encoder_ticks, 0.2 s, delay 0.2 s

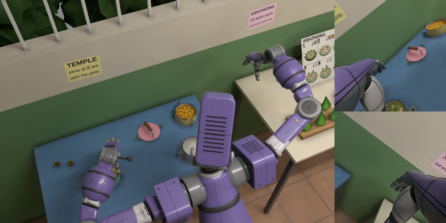R joints 13 114 34 80 108 -67 4, 544 -466 295, 0 0 -100, 100 0 0, 96, tips 15 -12 123, 21 106 124, 4 106 125, -13 107 122. L joints 132 96 -80 135 85 -67 26, 419 304 169, 3 -1 -100, -96 26 -3, 96, tips 15 33 110, 21 -126 110, 4 -126 112, -13 -127 108. Torso joints 302. Base. Camera -403 379 1502, 57 -23 -79, -40 -92 -2
2196,3342,2437,2956,3278,1286,2091,96,15,-12,123,21,106,124,4,106,125,-13,107,122,3545,3137,1135,3579,3015,1284,2349,96,15,33,110,21,-126,110,4,-126,112,-13,-127,108,302,0,0,2048

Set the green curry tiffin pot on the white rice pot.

2196,3343,2437,2955,3277,1286,2091,96,15,-12,123,21,106,124,4,106,125,-13,107,122,3456,3211,1052,3493,3017,1445,2160,96,15,33,110,21,-126,110,4,-126,112,-13,-127,108,302,0,0,2048
